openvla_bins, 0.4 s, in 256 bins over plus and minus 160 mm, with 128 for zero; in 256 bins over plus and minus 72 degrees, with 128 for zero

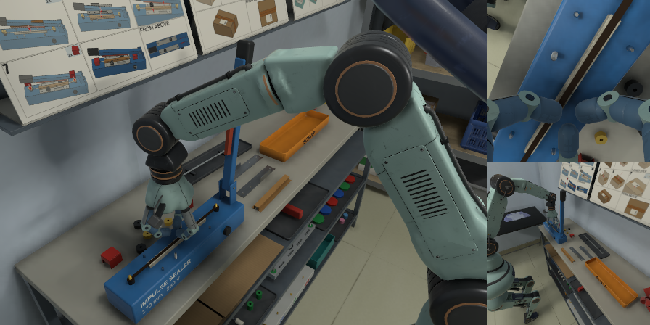R -146 148 771, -1 82 57, -81 -34 48, 14, tips 0 -15 133, 13 8 133, -13 7 133. Base. Camera 1489, 1 -82 -57

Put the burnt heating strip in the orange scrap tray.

128 138 135 128 128 128 25 128 128 128 128 128 128 128 128 128 128 128 128
